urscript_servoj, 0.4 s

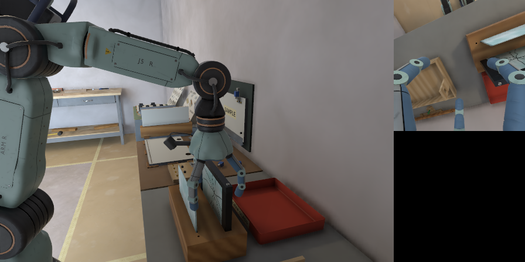R joints 14 0 96 2 73 -53, 398 -94 1080, 0 0 -100, 78 62 0, 111, tips 0 -65 147, 54 31 147, -54 31 147. Torso joints 188. Base. Camera 239 -539 1374, 26 92 -30, 96 -28 -2
servoj([0.2433, -0.0015, 1.6836, 0.0422, 1.2811, -0.9236])
rq_move(56)
set_thumb([0.000, -0.065, 0.147])
set_index([0.054, 0.031, 0.147])
set_middle([-0.054, 0.031, 0.147])
set_torso([0.188])
set_base([0.000, 0.000, 0.0000])

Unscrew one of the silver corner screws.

servoj([0.1854, 0.0357, 1.6391, 0.0305, 1.2836, -0.0081])
rq_move(109)
set_thumb([0.000, -0.054, 0.147])
set_index([0.038, 0.022, 0.146])
set_middle([-0.039, 0.022, 0.146])
